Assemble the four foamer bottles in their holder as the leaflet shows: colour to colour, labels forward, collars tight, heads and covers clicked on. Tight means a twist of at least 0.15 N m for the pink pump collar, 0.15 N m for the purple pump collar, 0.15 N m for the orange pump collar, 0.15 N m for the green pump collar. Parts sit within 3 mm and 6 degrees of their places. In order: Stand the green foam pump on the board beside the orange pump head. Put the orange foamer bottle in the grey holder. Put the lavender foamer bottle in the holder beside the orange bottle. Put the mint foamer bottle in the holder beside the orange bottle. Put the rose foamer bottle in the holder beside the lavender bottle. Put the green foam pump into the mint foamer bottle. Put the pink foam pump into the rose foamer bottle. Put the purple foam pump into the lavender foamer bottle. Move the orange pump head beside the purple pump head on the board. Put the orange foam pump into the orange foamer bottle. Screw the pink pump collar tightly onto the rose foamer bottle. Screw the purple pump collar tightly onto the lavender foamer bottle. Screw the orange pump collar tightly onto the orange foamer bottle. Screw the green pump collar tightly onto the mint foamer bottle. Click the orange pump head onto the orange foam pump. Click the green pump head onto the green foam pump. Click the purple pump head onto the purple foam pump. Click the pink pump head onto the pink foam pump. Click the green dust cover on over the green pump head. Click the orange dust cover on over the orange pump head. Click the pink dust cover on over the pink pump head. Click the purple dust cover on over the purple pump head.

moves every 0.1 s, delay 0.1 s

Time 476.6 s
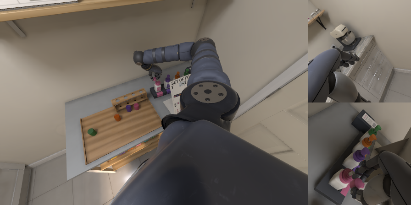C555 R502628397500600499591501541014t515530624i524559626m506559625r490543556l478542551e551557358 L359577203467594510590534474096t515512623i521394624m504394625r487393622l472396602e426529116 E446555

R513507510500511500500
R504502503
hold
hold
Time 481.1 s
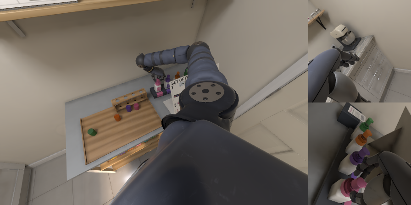C555 R506635400505600504596495528036t514520624i524571626m506571625r490541558l479540554e547560359 L359577203467594510590534474096t515512623i521394624m504394625r487393622l472396602e426529116 E446555

hold
Rr500500502l500500502
hold
Rr500500502
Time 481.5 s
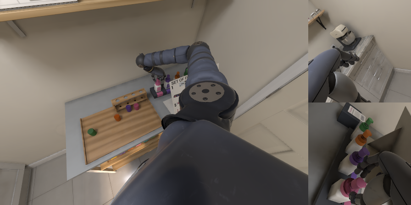C555 R506635400505600504596495528037t515521624i524573626m506572625r490541562l478539557e547560359 L359577203467594510590534474096t515512623i521394624m504394625r487393622l472396602e426529116 E446555

Rr500500502l500500502
R500497500
R500491500r500500502
R500485500r500500502l501500501
R500482500
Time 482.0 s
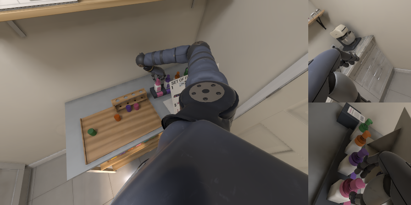C555 R506632400504600504596495528037t515521624i524573626m506572625r490541565l478539559e548559359 L359577203467594510590534474096t515512623i521394624m504394625r487393622l472396602e426529116 E446555

R500484500
R500491500
hold
hold
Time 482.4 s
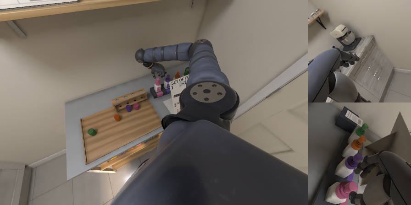C555 R506627400505600504596495528037t515521624i524573626m506572625r490541566l479539559e548558359 L359577203467594510590534474096t515512623i521394624m504394625r487393622l472396602e426529116 E446555

R486494493500495500500t500498500i500502500m500503500
R471488485499490500500t500489500i500511500m500511500
R460489480499486500500t500485500i500515500m500515500
R454495477500483500500
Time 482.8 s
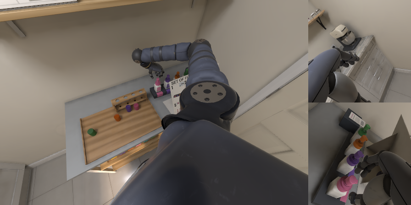C555 R497624396504600503593495537049t514515624i524579626m506579625r490541566l479539559e544559360 L359577203467594510590534474096t515512623i521394624m504394625r487393622l472396602e426529116 E446555

R453499476500482500500e474503504
R453501476499482501500e472503503
R453501476499482501500e471504502
R454501476499482500500e469504501
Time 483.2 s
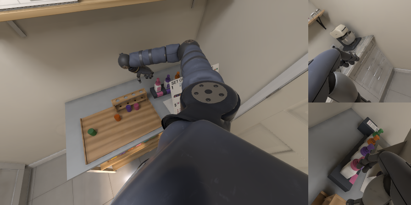C555 R477624385503600503579496561067t514506624i524588626m506588625r490541566l479539559e531561361 L359577203467594510590534474096t515512623i521394624m504394625r487393622l472396602e426529116 E446555

R454500476499482500500e468503500
R453499476500482501500e467504498
R453500476500482501500e468502497
R455501475499482500500
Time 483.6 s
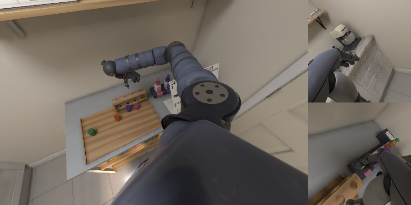C555 R456623375501600503559496581067t514506624i524588626m506588625r490541566l479539559e517562361 L359577203467594510590534474096t515512623i521394624m504394625r487393622l472396602e427529116 E446555

R457500472499482500500
R458499469499482501500
R461499466500482501500
R463500463500482500500e471498491
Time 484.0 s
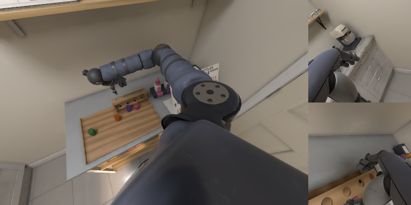C555 R437623362501600503535497594067t514506624i524588626m506588625r490541566l479539559e503563357 L359577203467594510590534474096t515512623i521394624m504394625r487393622l472396602e426529116 E446555

R466500460499482500500
R468500458499482500500
R469500458499482501500
R470500458499482501500e473499486
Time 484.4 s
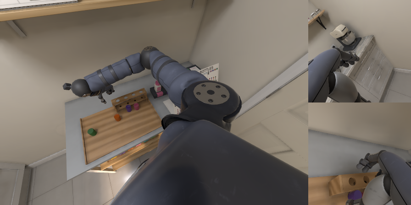C555 R422623344500600502508498600067t514506624i524588626m506588625r490541566l479539559e490564352 L359577203467594510590534474096t515512623i521394624m504394625r487393622l472396602e427529116 E446555

R470500458499482500500
R469500457499482500500
R469501457499482500500
R470504458499482500500e474500480
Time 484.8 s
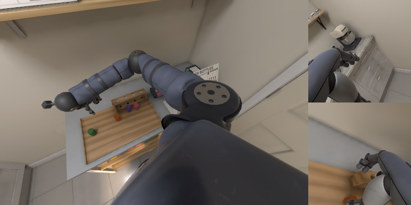C555 R408624325500600501480499598067t514506624i524588626m506588625r490541566l479539559e477564344 L359577203467594510590534474096t515512623i521394624m504394625r487393622l472396602e426529116 E446555

R472513462500482500500e477502480
R475524467500482500500
R483538477499484500500
R491547487499488501500
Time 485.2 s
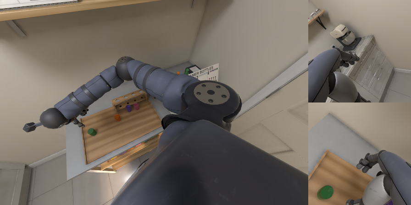C555 R397629311501600501457500590067t514506624i524588626m506588625r490541566l479539559e470566337 L359577203467594510590534474096t515512623i521394624m504394625r487393622l472396602e427529116 E446555

R498550495499493501500e501523491
R501546500e501521491
R501528501e501514494
R501510500
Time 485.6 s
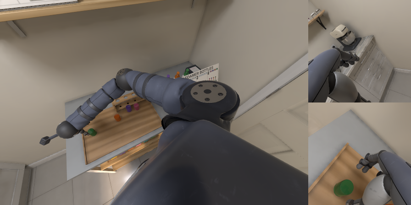C555 R394651307501600500446501584067t515506624i524588626m506588625r490541566l479539559e469577332 L359577203467594510590534474096t515512623i521394624m504394625r487393622l472396602e426529116 E446555

hold
hold
hold
hold
R501509501t500510500i500493500m500492500
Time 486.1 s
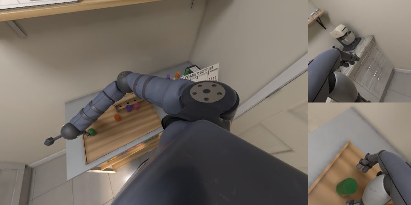C555 R394652307500600500446501584067t515506624i524588626m506588625r490541566l479539559e469577332 L359577203467594510590534474096t515512623i521394624m504394625r487393622l472396602e426529116 E446555

R501517501t500514500i500489500m500488500
R501519501501500500500i500489500m500488500
R501517501t500511500i500488500m500488500
R501514501t500509500i500489500m500490500
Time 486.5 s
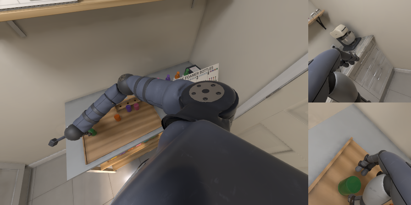C555 R395659307501600500447500584043t515518624i524577626m506576625r490541566l479539559e470581330 L359577203467594510590534474096t515512623i521394624m504394625r487393622l472396602e426529116 E446555

R500509500t501502500i500497500m500498500
Rt502513497i499494498m500495498r500500498l500500498
Rt503525493i498489497m500490496r500500497
Rt503530490i498485496m500487495l501500497
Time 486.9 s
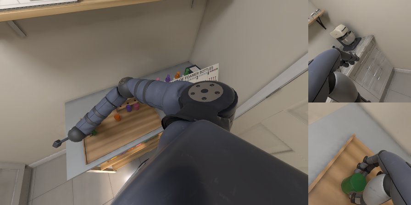C555 R395662308500600500447500585034t515522624i524572626m506570625r490541565l479539559e470583329 L359577203467594510590534474096t515512623i521394624m504394625r487393622l472396602e426529116 E446555

Rm500487495r500500497
R500500501t503530489i498482495m500484494r500500497l501500497
hold
Rt502529490m500484495r499500497l500500498
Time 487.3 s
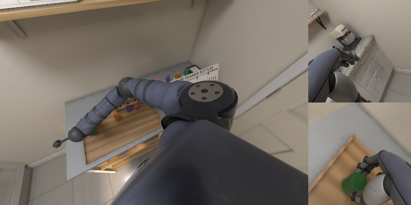C555 R395662308500600500447500585031t515525624i525571625m506570625r491541561l479539555e470583329 L359577203467594510590534474096t515512623i521394624m504394625r487393622l472396602e426529116 E446555

Rt502528490m499485495l500500498
Rt502527491i497484496m499486495r500501497l500500498
Rt502525492i497486496m500487495l500501498
R500498500t502523493i498487497m500489496r500501498
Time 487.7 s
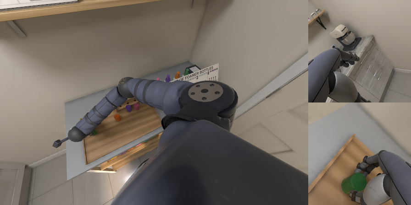C555 R395662308500600500447500585031t515524624i524571625m506569625r490541558l479540553e470583329 L359577203467594510590534474096t515512623i521394624m504394625r487393622l472396602e426529116 E446555

R501485500t502522494r499501499l500501499e499490506
R500469500t502521494r499501499l500501499e500482511
R500457500i498488497e500477513
R500450500500501500500m500490497r500501499l500501499e500474513
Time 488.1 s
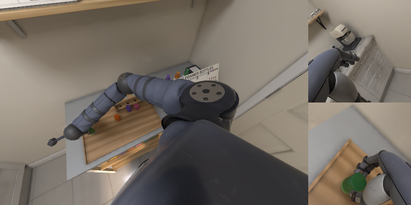C555 R395650308500600500447500585031t515524624i525570625m506569625r490542556l478541551e470576333 L359577203467594510590534474096t515512623i521394624m504394625r487393622l472396602e427529116 E446555

R500446501500502500500e499473511
R501446501500504500500t502523493i498487497m500489496e499473509
R506448505500508499500e499473508
R512451512500513499500
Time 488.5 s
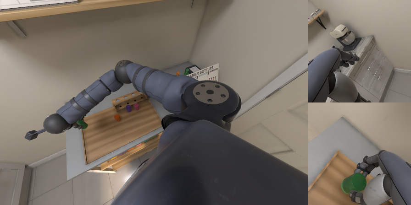C555 R395629308499600500451499587031t515524624i524571625m506569625r490543556l478542551e470567336 L359577203467594510590534474096t515512623i521394624m504394625r487393622l472396602e426529116 E446555

R523462523500515500500
R532476531500515500500
R538489537500515499500
R540497539500515499500e533497524
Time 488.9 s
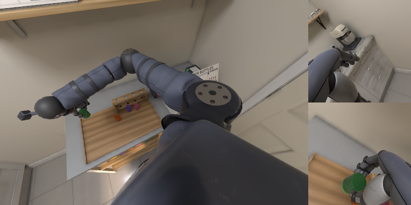C555 R409614321500600501474499596031t515524624i524571625m506569625r490543556l478542551e479560346 L359577203467594510590534474096t515512623i521394624m504394625r487393622l472396602e427529116 E446555

R540500539500515499500e535496523
R539500538500514499500e536495521
R539500537500514500500e536489519
R539500537500515500500e537489517
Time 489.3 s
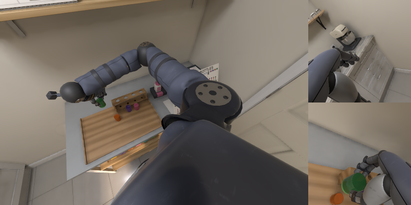C555 R426614338500600500495499600031t515524624i524571625m506569625r490543556l478542551e495557355 L359577203467594510590534474096t515512623i521394624m504394625r487393622l472396602e427529116 E446555

R540501538500515499500e537493514
R540501538500515499500
R539500538500515499500
R539500538500515499500
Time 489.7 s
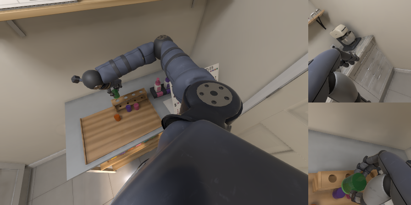C555 R444614354500600500518500598031t515524624i524571625m506569625r490543556l478542551e512555361 L359577203467594510590534474096t515512623i521394624m504394625r487393622l472396602e426529116 E446555

R539500538500514500500
R539499537500514500500e538496503
R540499537500515500500e536494501
R541500536501515500500e534496499
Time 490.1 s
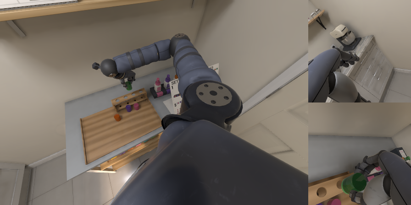C555 R461614371500600500540500592031t515524624i524571625m506569625r490543556l478542551e529554362 L359577203467594510590534474096t515512623i521394624m504394625r487393622l472396602e426529116 E446555

R542500534501514499500e535496498
R543500532500514499500e533496496
R545499530500515500500
R547500528500515500500
